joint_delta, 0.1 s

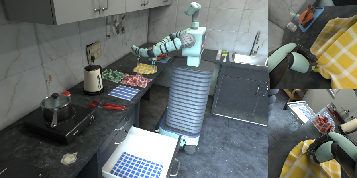R joints 66 37 -80 101 93 -50 -7, 378 18 884, 0 0 -100, -4 100 0, 0, tips 14 38 102, 18 45 104, 4 46 103. L joints 64 19 -50 49 110 -76 -41, 560 24 882, 0 0 -100, -4 100 0, 0, tips 13 -37 102, 20 -46 105, 3 -45 104. Torso joints 308. Base. Camera -263 1913 1597, 37 -81 -45, -90 -43 2

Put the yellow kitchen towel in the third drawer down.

Rt502521488i498484492m500494497 L499501500503499500502500t503476487i496518491m501508496 B500500500
